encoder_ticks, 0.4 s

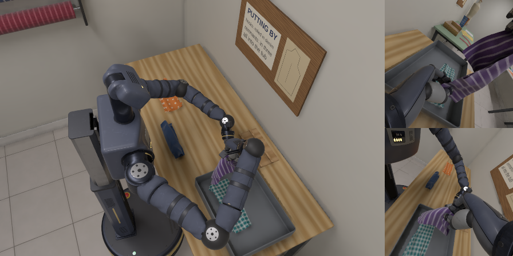R joints 89 56 -66 106 121 -88 -35, 429 -185 348, -8 -6 -100, -4 100 -5, 0, tips 20 48 121, 16 60 126, 4 48 122, -12 49 122, -27 51 109. L joints 60 22 -77 85 117 -47 20, 443 -117 164, -72 -57 -40, -67 71 21, 0, tips 16 -46 121, 21 -58 125, 3 -56 124, -13 -52 121, -28 -54 109. Torso joints 700. Base. Camera 109 -787 1414, 16 59 -79, 97 -25 1
3065,2685,1295,3257,3426,1046,1652,0,20,48,121,16,60,126,4,48,122,-12,49,122,-27,51,109,2732,2302,1174,3015,3377,1517,2281,0,16,-46,121,21,-58,125,3,-56,124,-13,-52,121,-28,-54,109,700,0,0,2048

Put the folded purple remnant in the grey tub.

3067,2764,1273,3300,3398,1097,1734,0,20,72,108,20,36,117,5,47,120,-12,49,122,-27,51,109,2812,2337,1099,3127,3216,1587,2510,0,19,-70,108,20,-39,117,4,-48,121,-13,-51,121,-28,-54,109,700,0,0,2048
